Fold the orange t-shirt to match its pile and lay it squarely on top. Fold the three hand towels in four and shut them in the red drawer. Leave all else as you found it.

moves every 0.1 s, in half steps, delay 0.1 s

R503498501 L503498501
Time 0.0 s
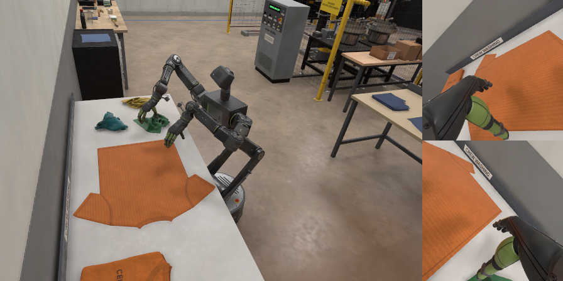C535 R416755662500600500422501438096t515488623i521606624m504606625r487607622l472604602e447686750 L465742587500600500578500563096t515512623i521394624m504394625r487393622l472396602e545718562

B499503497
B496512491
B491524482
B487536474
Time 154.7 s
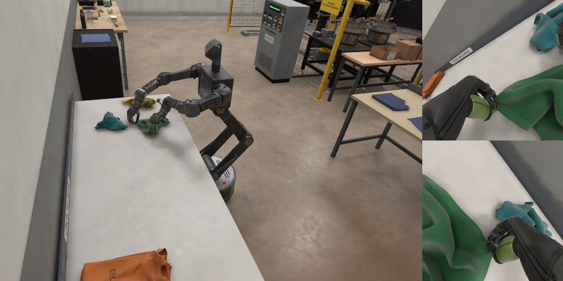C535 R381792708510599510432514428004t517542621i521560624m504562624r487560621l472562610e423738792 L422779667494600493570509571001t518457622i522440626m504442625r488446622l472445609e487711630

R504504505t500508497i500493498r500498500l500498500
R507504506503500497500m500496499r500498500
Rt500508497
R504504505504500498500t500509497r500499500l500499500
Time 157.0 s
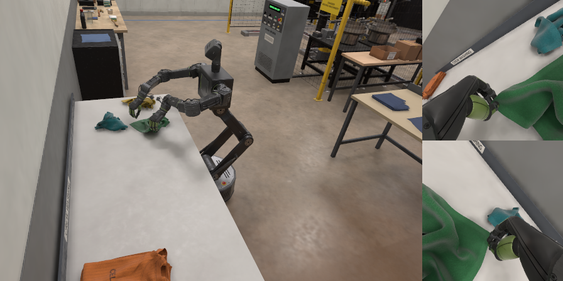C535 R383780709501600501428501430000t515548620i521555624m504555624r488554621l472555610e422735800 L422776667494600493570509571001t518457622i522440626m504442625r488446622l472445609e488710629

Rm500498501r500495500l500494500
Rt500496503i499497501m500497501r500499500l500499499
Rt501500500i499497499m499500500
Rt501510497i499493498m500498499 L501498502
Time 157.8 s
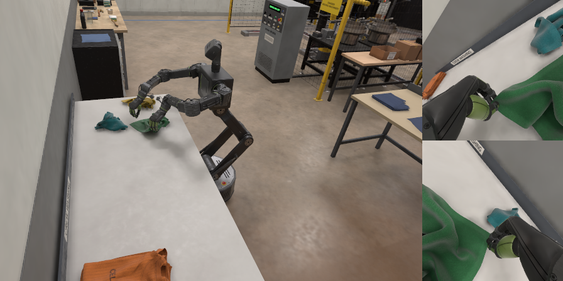C535 R383780709500600500428500430000t514545623i521553626m504551625r487551622l472552609e422735801 L422776668494600493570509571001t518457622i522440626m504442625r488446622l472445609e487709630

R501500497t501497500i500500499m500502500r500503500l500503501
R498500495500498500500t500491500i500507500m500507500r500508500l500507501
R498502495502498499500t500489500i500509501m500508500l499509500
R499500494502498499500t500489500i500508500m500509500r500508500l500508500
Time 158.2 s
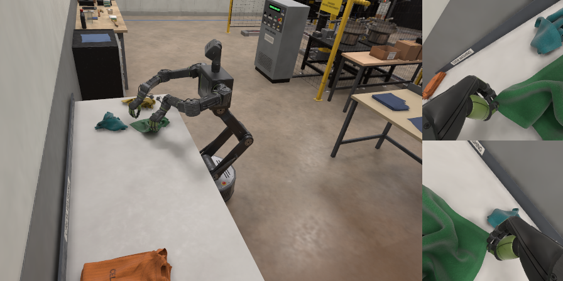C535 R382780709501600500429500430002t515539624i521557625m504556625r487556621l472557610e422735800 L422776668494600493570509571001t518457622i522440626m504442625r488446622l472445609e487709630

R499500494i500505499m500507500r500507500l500507500
R498500495500498500500t500493500i500505499m500507500r500508500l501508500
R498502495r500506500
R498502495500498500500t500494500i500506500m500506500r500507500l500506500
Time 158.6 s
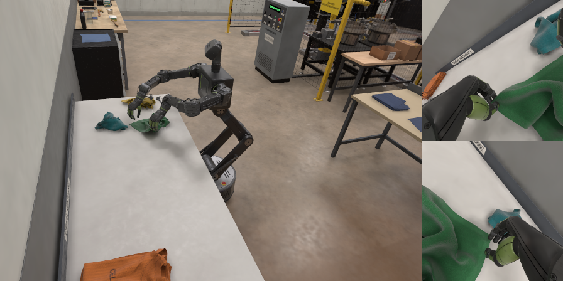C535 R382781707501600501430501429021t515529624i521565625m504565625r487565621l472567609e422735798 L422776668494600493570509571001t518457622i522440626m504442625r488446622l472445609e487709630

R498502496502498499500l500504500
R498500496t500494500i500506500m500506500r500506500l500506500
R499500494
R499500494500498500500t501494500i500506500m500506500r500506500l500506500
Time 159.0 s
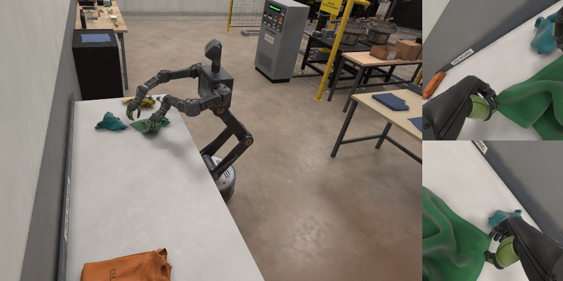C535 R381782706502600502431502428034t514523624i521571625m504571625r487572622l473574609e422735796 L422776668494600493570509571001t518457622i522440626m504442625r488446622l472445609e487709630

R498500495r500504500
R498500495502498499500t500494500i500506500m500506500r500506500l500506500
R498500495
R498502496500498500500
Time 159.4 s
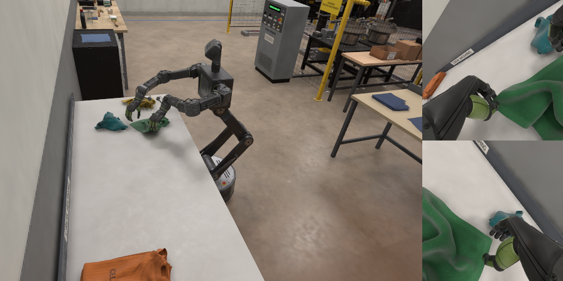C535 R380782704502600503432503427046t515517624i521577625m504578625r487578622l472581609e422735794 L422776668494600493570509571001t518457622i522440626m504442625r488446622l472445609e487709630

R500506500
R503512501
R503516501
R503520501
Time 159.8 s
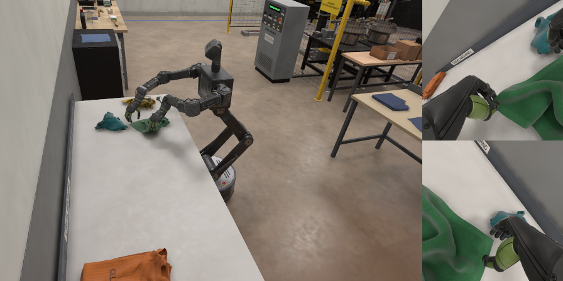C535 R380784704502600502432503427049t515515624i521579625m504579625r487580622l472582609e422736793 L422776668494600493570509571001t518457622i522440626m504442625r488446622l472445609e487709630

R501522502
R501522502
R503520501
R503518501
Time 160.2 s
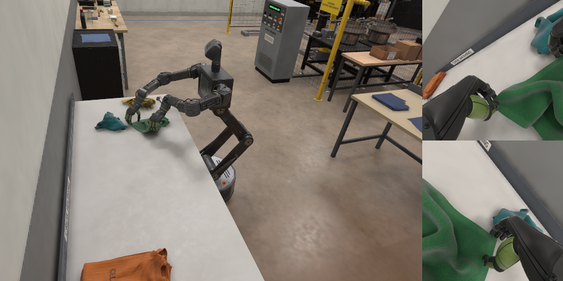C535 R380789704502600502432503427049t515515624i521579625m504579625r487580622l472582609e423738793 L422776667494600493570509571001t518457622i522440626m504442625r488446622l472445609e487709630

R503514501
R503510501
Rm500501501
Ri500501501
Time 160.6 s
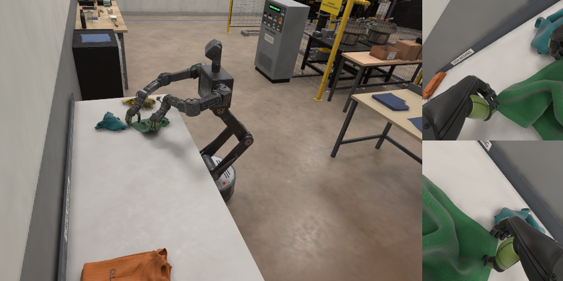C535 R380791704501600502432502427049t515515624i521578625m504579624r487580622l472582609e423740793 L422775668494600493570509571001t518457622i522440626m504442625r488446622l472445609e487709630

Rt501500501
Ri500502501m501501501
Rt501503500i500499500m500500501r500493500l500493500
Rt501509499i500496500m500499500
R504510505t501516498i500493499m500496500
R505510507t501522495i500488498m500494499r500497500l500497500
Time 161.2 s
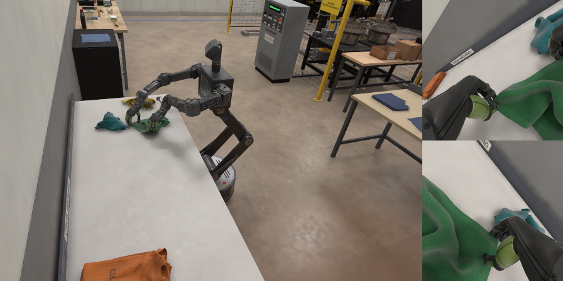C535 R380791704501600501432502427045t515517624i521577625m504578625r487575622l472577609e424740792 L422776668494600493570509571001t518457622i522440626m504442625r488446622l472445609e487710630

Rt501519495i500487498m500492499r500496500l500497500
R508508508t501511497m500493499r500495500l500495500
R508506508503500497500i500494499m500495500r500494500l500494500
Rt499499502i500497501r500495500l500494500
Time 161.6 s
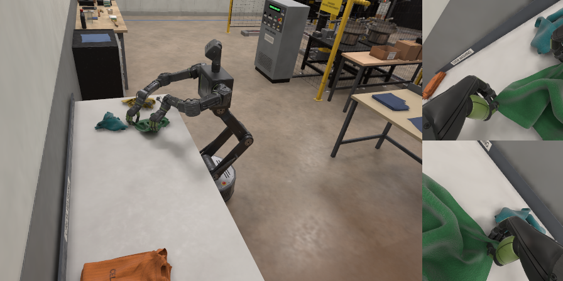C535 R380792704502600502432502427012t517540620i521564623m504568623r487569622l472571609e424740793 L422776667494600493570509571001t518457622i522440626m504442625r488446622l472445609e487710630

Ri500498500m500498501r500496500
R505506507r500496500l500497500
Rt500503500i500497500m500497501r500496500l500497500
R505506507t500502500l500497500
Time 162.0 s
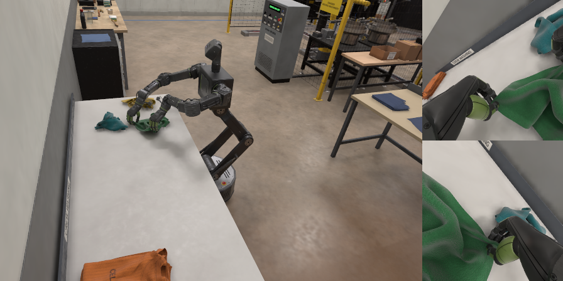C535 R381791704502600502432503426011t516538621i521562623m504566624r487563622l472566609e424740793 L422776667494600493570509571001t518457622i522440626m504442625r488446622l472445609e487709630

R505506507t501507498i500494499m500496500r500498500l500497500
R505508507504500498500t501508497i500493498m500496499r500498500l500497500
R505508507t501511496i499492498m500495499r500497500
R505506507t501511496i499492498
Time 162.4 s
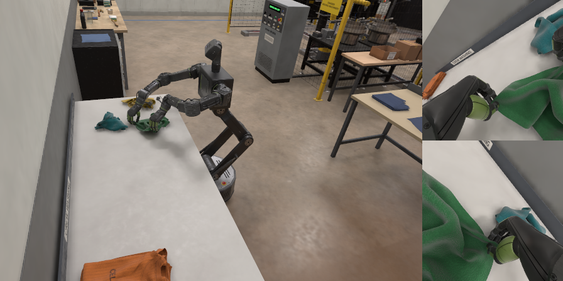C535 R381791705502600503432503426006t517540621i521560624m504563624r487560622l472562609e424740794 L422776667494600493570509571001t518457622i522440626m504442625r488446622l472445609e487709630

R506506508l500499500
Rt500511495i500491497m500495499r500499500l500498500
R503508507t500512495i500490497r500499500
R503508507
R506508508r500499500
